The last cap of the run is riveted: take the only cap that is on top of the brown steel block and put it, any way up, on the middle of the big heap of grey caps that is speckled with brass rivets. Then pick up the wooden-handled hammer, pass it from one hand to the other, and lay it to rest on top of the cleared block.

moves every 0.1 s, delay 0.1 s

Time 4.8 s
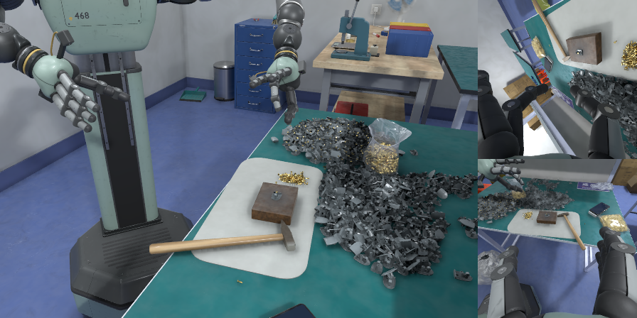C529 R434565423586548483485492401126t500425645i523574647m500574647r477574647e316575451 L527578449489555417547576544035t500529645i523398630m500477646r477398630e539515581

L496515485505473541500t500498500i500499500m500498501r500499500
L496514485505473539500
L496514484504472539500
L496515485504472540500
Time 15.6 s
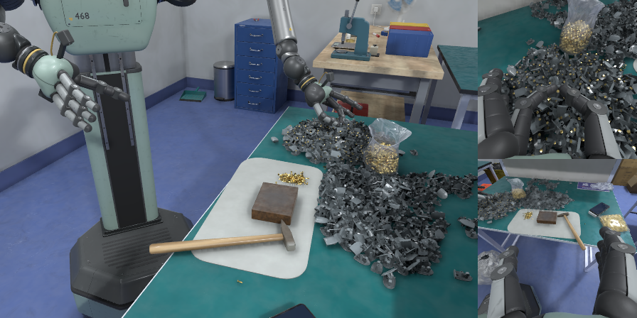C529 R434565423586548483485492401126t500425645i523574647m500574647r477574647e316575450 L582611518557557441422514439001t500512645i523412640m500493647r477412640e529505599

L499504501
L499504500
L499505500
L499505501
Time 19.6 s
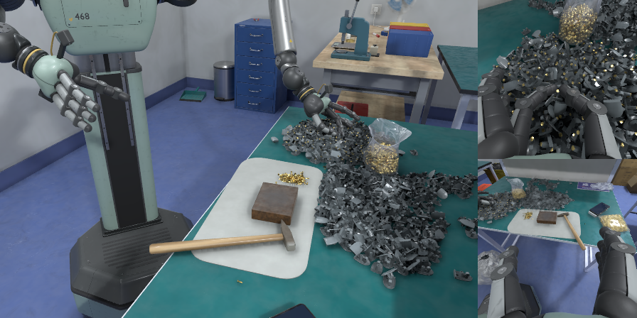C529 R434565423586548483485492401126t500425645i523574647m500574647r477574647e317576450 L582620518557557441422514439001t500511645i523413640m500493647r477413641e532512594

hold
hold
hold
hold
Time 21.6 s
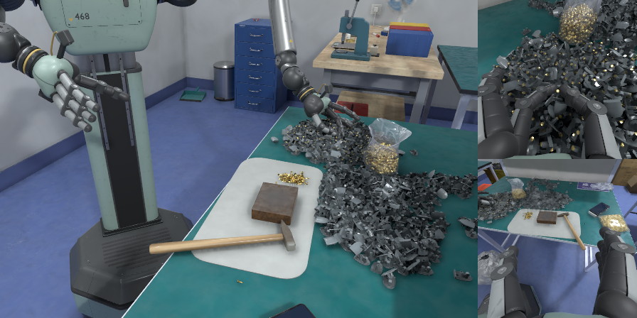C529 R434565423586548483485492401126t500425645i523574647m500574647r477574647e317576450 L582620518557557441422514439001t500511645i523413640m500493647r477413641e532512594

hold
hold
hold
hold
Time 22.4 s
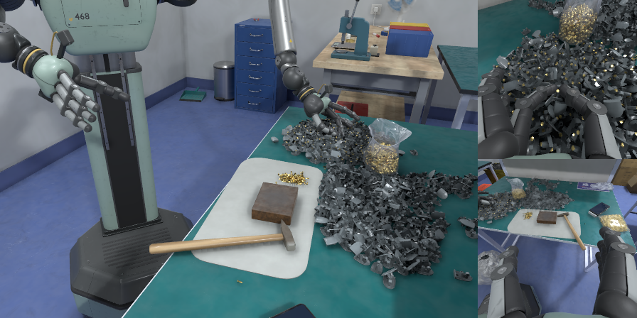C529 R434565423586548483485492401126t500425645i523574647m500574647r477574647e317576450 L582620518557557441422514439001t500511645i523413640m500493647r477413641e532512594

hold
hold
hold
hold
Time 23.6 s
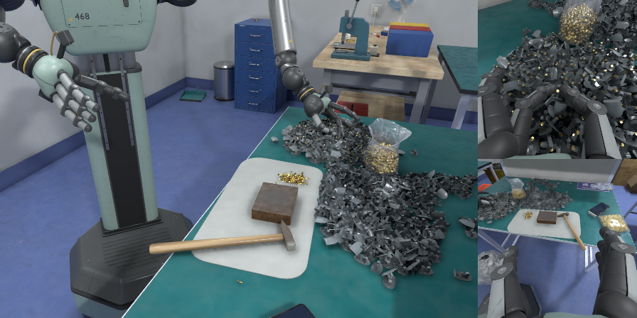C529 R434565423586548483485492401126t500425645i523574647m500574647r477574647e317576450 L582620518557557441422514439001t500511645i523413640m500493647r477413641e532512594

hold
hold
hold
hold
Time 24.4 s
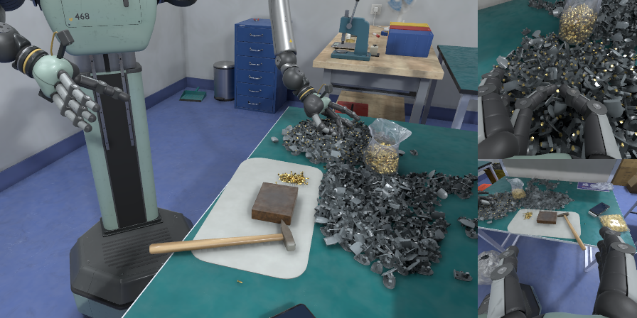C529 R434565423586548483485492401126t500425645i523574647m500574647r477574647e317576450 L582620518557557441422514439001t500511645i523413640m500493647r477413641e532512594

hold
hold
hold
hold
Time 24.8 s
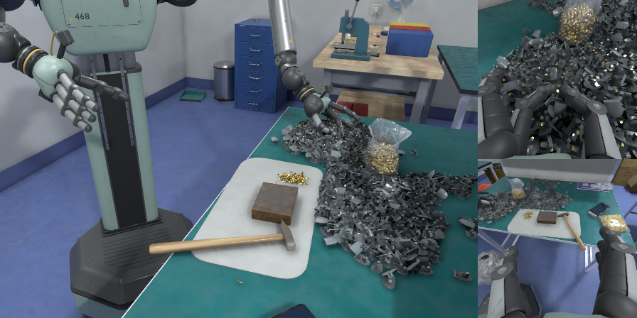C529 R434565423586548483485492401126t500425645i523574647m500574647r477574647e317576450 L582620518557557441422514439001t500511645i523413640m500493647r477413641e532512594

hold
hold
hold
hold
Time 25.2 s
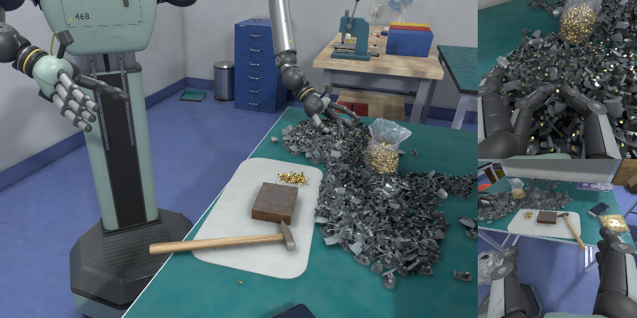C529 R434565423586548483485492401126t500425645i523574647m500574647r477574647e317576450 L582620518557557441422514439001t500511645i523413640m500493647r477413641e532512594

hold
hold
hold
hold
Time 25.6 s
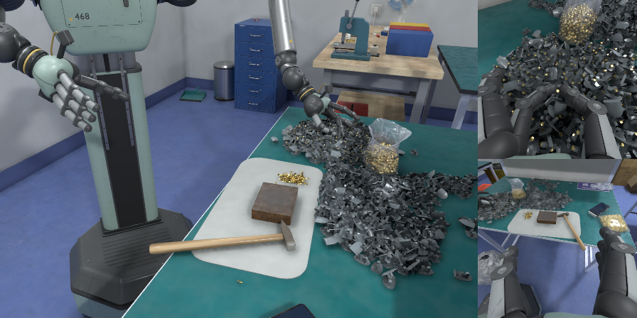C529 R434565423586548483485492401126t500425645i523574647m500574647r477574647e317576450 L582620518557557441422514439001t500511645i523413640m500493647r477413641e532512594

hold
hold
hold
hold
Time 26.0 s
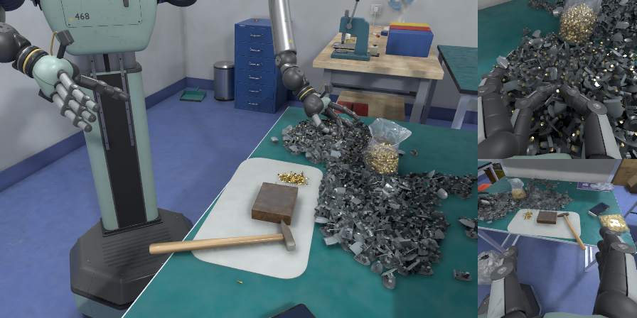C529 R434565423586548483485492401126t500425645i523574647m500574647r477574647e317576450 L582620518557557441422514439001t500511645i523413640m500493647r477413641e532512594

hold
hold
hold
hold
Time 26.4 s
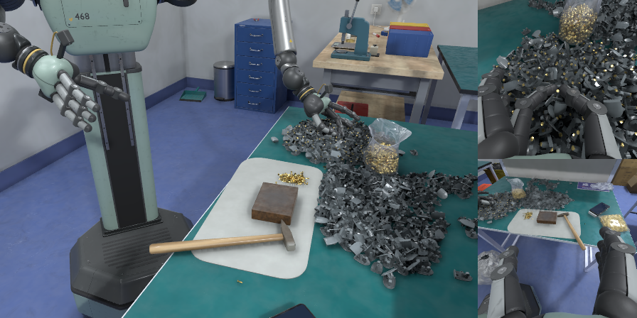C529 R434565423586548483485492401126t500425645i523574647m500574647r477574647e317576450 L582620518557557441422514439001t500511645i523413640m500493647r477413641e532512594

hold
hold
hold
hold
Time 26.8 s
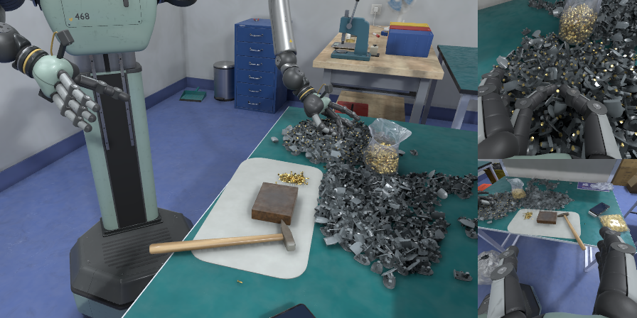C529 R434565423586548483485492401126t500425645i523574647m500574647r477574647e317576450 L582620518557557441422514439001t500511645i523413640m500493647r477413641e532512594

hold
hold
hold
hold
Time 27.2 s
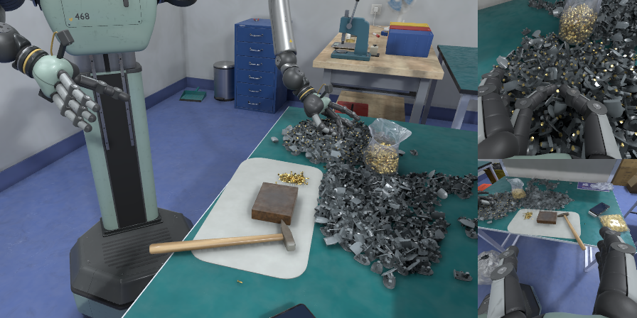C529 R434565423586548483485492401126t500425645i523574647m500574647r477574647e317576450 L582620518557557441422514439001t500511645i523413640m500493647r477413641e532512594

hold
hold
hold
hold
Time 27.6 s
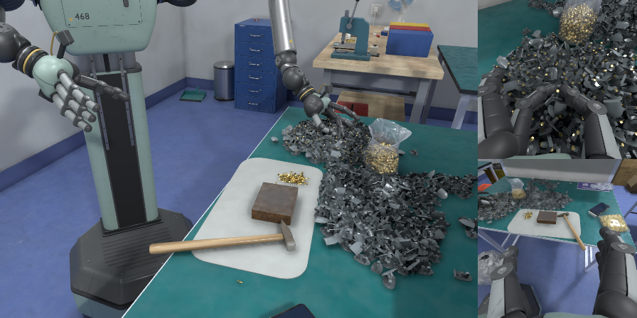C529 R434565423586548483485492401126t500425645i523574647m500574647r477574647e317576450 L582620518557557441422514439001t500511645i523413640m500493647r477413641e532512594

hold
hold
hold
hold
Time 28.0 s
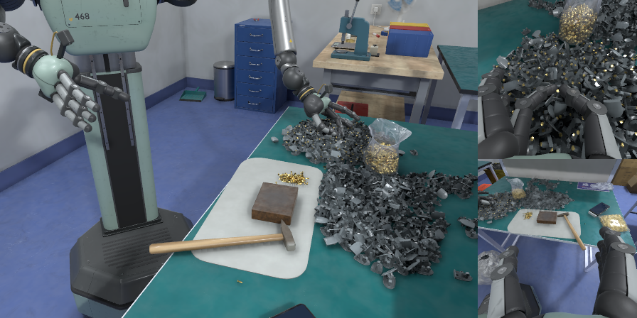C529 R434565423586548483485492401126t500425645i523574647m500574647r477574647e317576450 L582620518557557441422514439001t500511645i523413640m500493647r477413641e532512594

hold
hold
hold
hold
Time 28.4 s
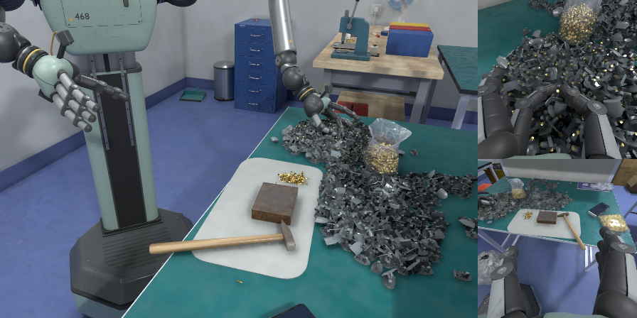C529 R434565423586548483485492401126t500425645i523574647m500574647r477574647e317576450 L582620518557557441422514439001t500511645i523413640m500493647r477413640e532512594

hold
hold
hold
hold
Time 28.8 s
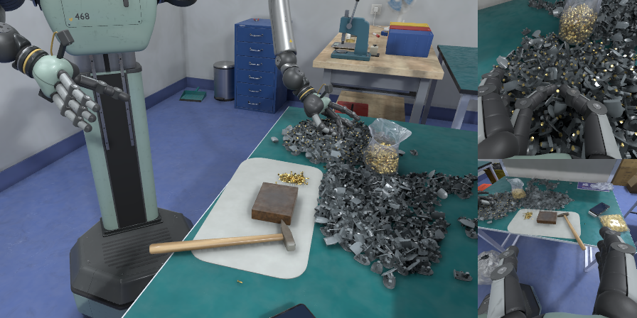C529 R434565423586548483485492401126t500425645i523574647m500574647r477574647e317576450 L582620518557557441422514439001t500511645i523413640m500493647r477413641e532512594

hold
hold
hold
hold
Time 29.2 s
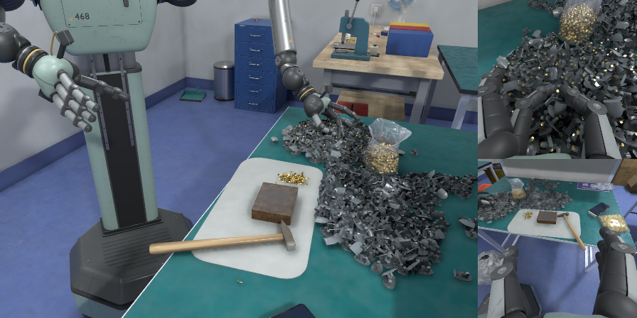C529 R434565423586548483485492401126t500425645i523574647m500574647r477574647e317576450 L582620518557557441422514439001t500511645i523413640m500493647r477413641e532512594

hold
hold
hold
hold
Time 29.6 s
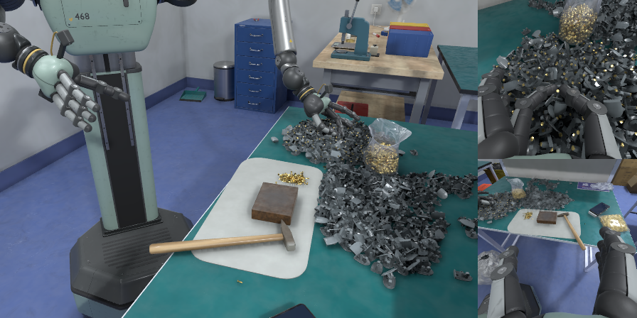C529 R434565423586548483485492401126t500425645i523574647m500574647r477574647e317576450 L582620518557557441422514439001t500511645i523413640m500493647r477413641e532512594

hold
hold
hold
hold
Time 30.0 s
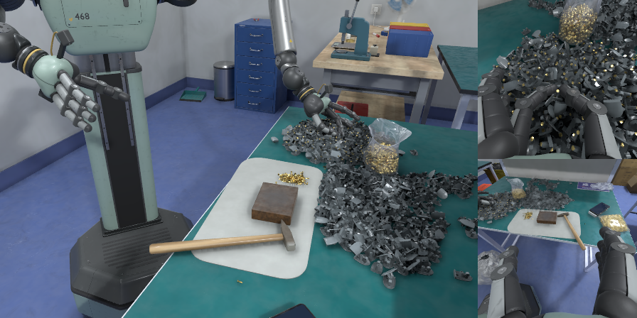C529 R434565423586548483485492401126t500425645i523574647m500574647r477574647e317576450 L582620518557557441422514439001t500511645i523413640m500493647r477413641e532512594

hold
hold
hold
hold
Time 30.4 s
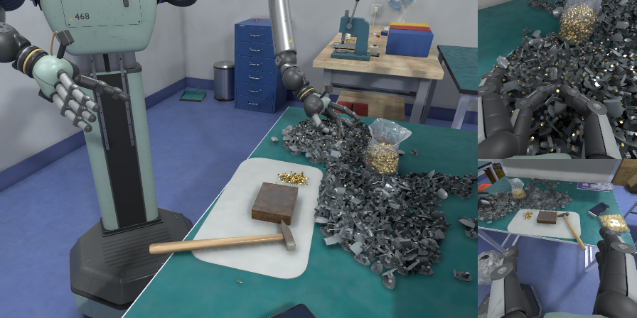C529 R434565423586548483485492401126t500425645i523574647m500574647r477574647e317576450 L582620518557557441422514439001t500511645i523413640m500493647r477413641e532512594

hold
hold
hold
hold
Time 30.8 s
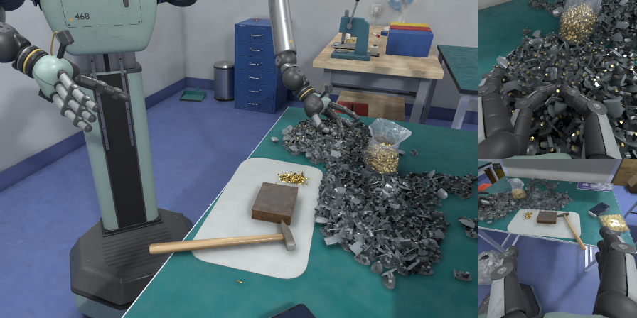C529 R434565423586548483485492401126t500425645i523574647m500574647r477574647e317576450 L582620518557557441422514439001t500511645i523413640m500493647r477413641e532512594

hold
hold
hold
hold
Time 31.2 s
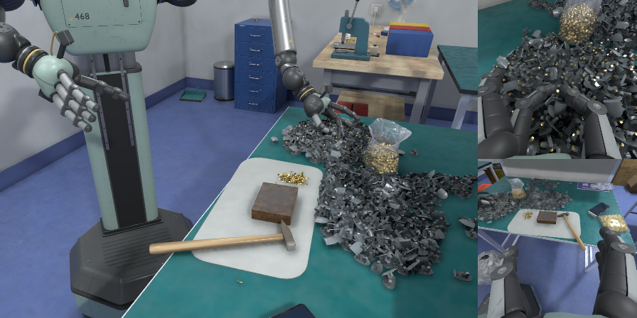C529 R434565423586548483485492401126t500425645i523574647m500574647r477574647e317576450 L582620518557557441422514439001t500511645i523413640m500493647r477413641e532512594

hold
hold
hold
hold
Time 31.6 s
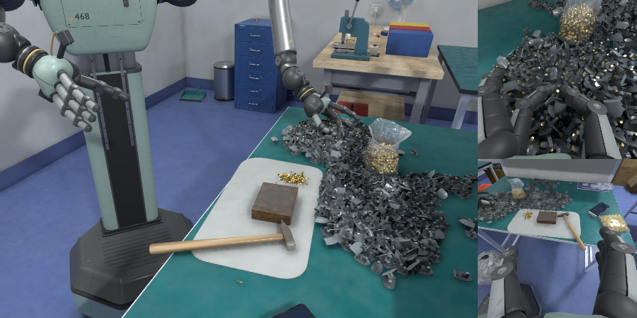C529 R434565423586548483485492401126t500425645i523574647m500574647r477574647e317576450 L582620518557557441422514439001t500511645i523413640m500493647r477413641e532512594

hold
hold
hold
hold
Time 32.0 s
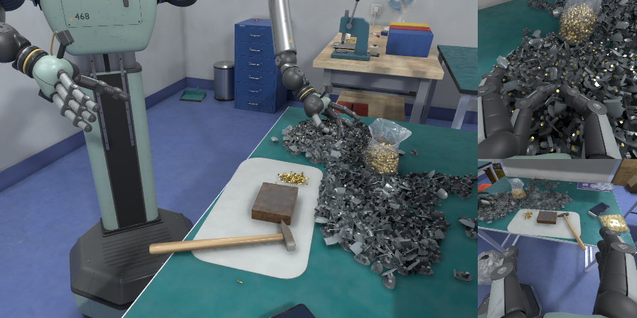C529 R434565423586548483485492401126t500425645i523574647m500574647r477574647e317576450 L582620518557557441422514439001t500511645i523413640m500493647r477413641e532512594

hold
hold
hold
hold
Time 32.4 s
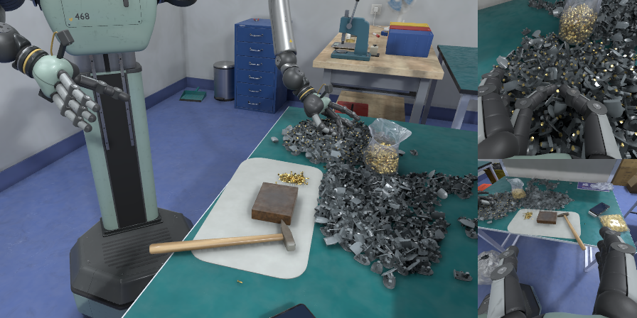C529 R434565423586548483485492401126t500425645i523574647m500574647r477574647e317576450 L582620518557557441422514439001t500511645i523413640m500493647r477413641e532512594

hold
hold
hold
hold
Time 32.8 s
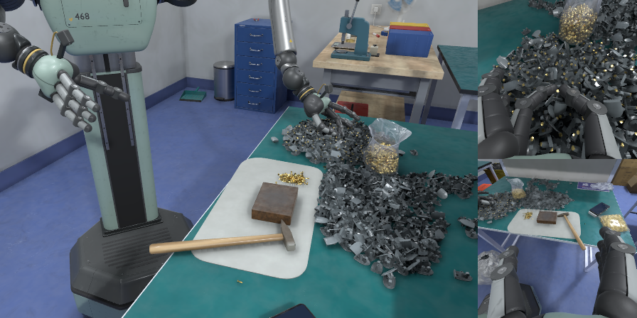C529 R434565423586548483485492401126t500425645i523574647m500574647r477574647e317576450 L582620518557557441422514439001t500511645i523413640m500493647r477413641e532512594

hold
hold
hold
hold
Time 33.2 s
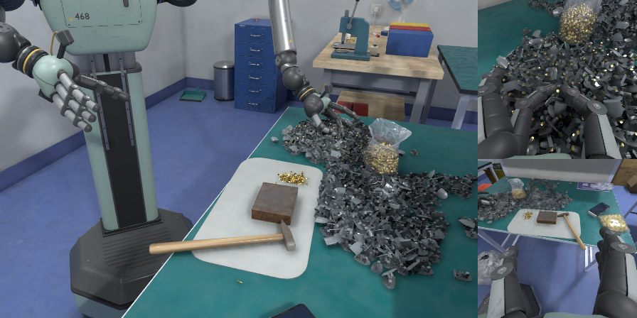C529 R434565423586548483485492401126t500425645i523574647m500574647r477574647e317576450 L582620518557557441422514439001t500511645i523413640m500493647r477413641e532512594

hold
hold
hold
hold
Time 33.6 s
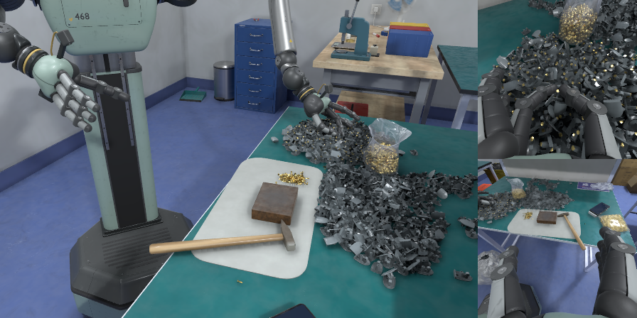C529 R434565423586548483485492401126t500425645i523574647m500574647r477574647e317576450 L582620518557557441422514439001t500511645i523413640m500493647r477413641e532512594

hold
hold
hold
hold
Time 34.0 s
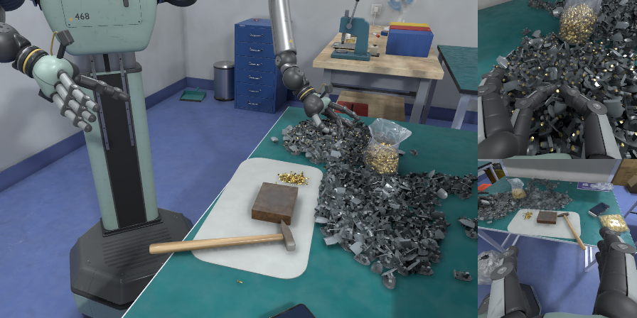C529 R434565423586548483485492401126t500425645i523574647m500574647r477574647e317576450 L582620518557557441422514439001t500511645i523413640m500493647r477413641e532512594

hold
hold
hold
hold
